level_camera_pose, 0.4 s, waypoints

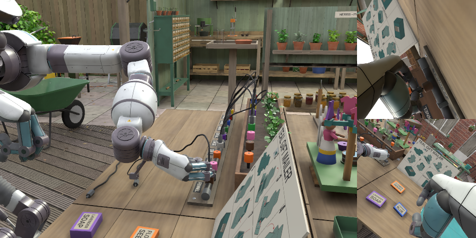R -317 263 619, 0 100 0, 100 0 -6, 9, tips 24 37 133, 26 79 135, 9 54 93. L 85 425 942, 89 21 40, -40 -1 91, 0, tips 24 -43 134, 27 -72 137, 9 -56 79. Base. Camera 499, 0 28 96, 100 1 0
R421566405500600500600500494009t500500500i500500500m500500500 L521606486589521540460499591000t500500500i500500500m500500500 B500500500

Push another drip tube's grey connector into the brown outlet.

R421566405500600500600500494010t500499500 L522601486589521539460500591009t500505499i500494498m500500508
